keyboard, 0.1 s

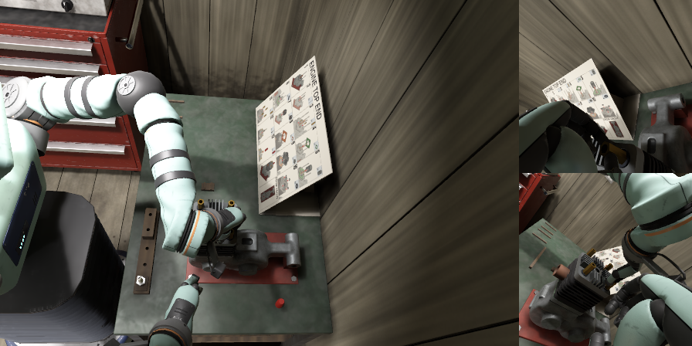R -39 716 146, 7 98 20, 34 -21 91, 14, tips 14 20 91, 14 58 92, 6 36 62. L 35 754 303, 4 100 4, -67 6 -74, 3, tips 14 -27 90, 15 -48 92, 5 -36 60. Base. Camera 1797, 11 85 52, 99 -13 0

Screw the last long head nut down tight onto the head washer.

R> x1 L> f1 e5 x3 thumb 0 -2 -1 index 0 2 -1 middle 0 0 -1
